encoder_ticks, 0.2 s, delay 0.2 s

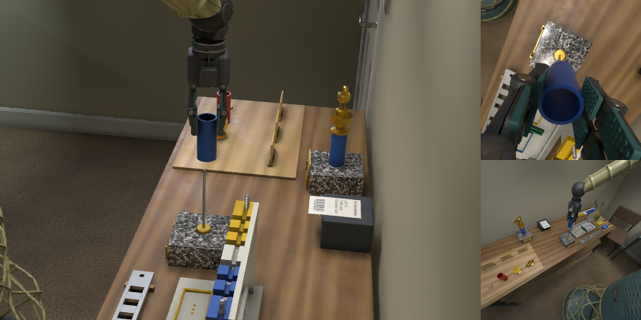R joints 157 49 10 123 117 57 -38, 585 -390 300, -1 0 -100, 96 -27 -1, 37. Torso joints 732. Camera 192 -1682 940, 30 83 -47, 95 -32 4
3840,2602,2161,3442,3376,2701,1618,37,732

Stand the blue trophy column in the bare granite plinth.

3826,2605,2156,3443,3361,2687,1622,27,732
